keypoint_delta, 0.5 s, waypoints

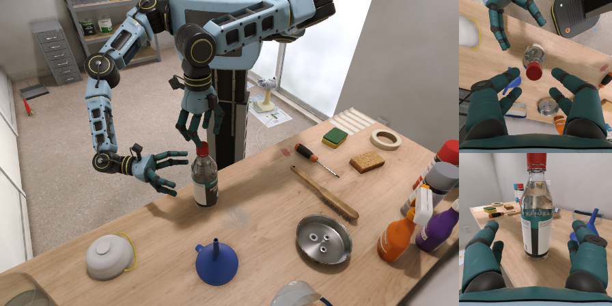R -148 578 537, 99 4 -15, -15 0 -99, 112, tips 19 -64 131, 19 64 131, -19 64 131, -19 -64 131. L -66 416 524, 0 100 0, 62 0 78, 47, tips 19 32 131, 19 -31 131, -19 -31 131, -19 32 131. Camera 701, 1 68 73, 100 -1 0

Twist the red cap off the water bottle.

R562500489497500472505500526t500507501i500494500m500494500r500506500 L500525499503501489494500512t500497500i500502500m500502500r500498500
